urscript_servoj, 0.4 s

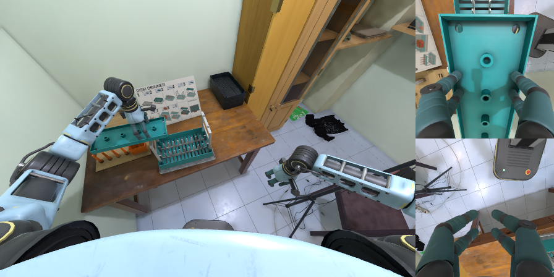R joints 31 74 -68 121 -122 68 134, 334 -299 209, 0 0 -100, -9 100 0, 22, tips 19 -19 131, 19 19 131, -19 19 131, -19 -19 131. L joints 44 42 -37 83 55 -101 40, 526 319 318, 0 0 -100, -95 -31 0, 82, tips 18 52 133, 19 -46 133, -19 -47 133, -19 52 133. Torso joints 866. Base. Camera 126 2 835, 57 2 -82, 3 -100 0
servoj([0.5489, 1.2971, -1.1822, 2.1036, -2.1239, 1.1929, 2.3447]) # right
rq_move(205) # right
set_thumb([0.019, -0.019, 0.131]) # right
set_index([0.019, 0.019, 0.131]) # right
set_middle([-0.019, 0.019, 0.131]) # right
set_ring([-0.019, -0.019, 0.131]) # right
servoj([0.7655, 0.7380, -0.6454, 1.4517, 0.9590, -1.7666, 0.6905]) # left
rq_move(68) # left
set_thumb([0.018, 0.052, 0.133]) # left
set_index([0.019, -0.046, 0.133]) # left
set_middle([-0.019, -0.047, 0.133]) # left
set_ring([-0.019, 0.052, 0.133]) # left
set_torso([0.866])
set_base([0.000, 0.000, 0.0000])

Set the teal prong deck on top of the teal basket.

servoj([0.5479, 1.2991, -1.1824, 2.1050, -2.1237, 1.1905, 2.3447]) # right
set_thumb([0.019, -0.019, 0.130]) # right
set_index([0.019, 0.020, 0.131]) # right
set_ring([-0.019, -0.020, 0.131]) # right
servoj([0.9359, 0.4209, -0.7638, 1.2170, 0.8320, -1.7708, 0.7910]) # left
rq_move(0) # left
set_thumb([0.019, 0.089, 0.116]) # left
set_index([0.019, -0.098, 0.107]) # left
set_middle([-0.019, -0.098, 0.107]) # left
set_ring([-0.019, 0.097, 0.107]) # left
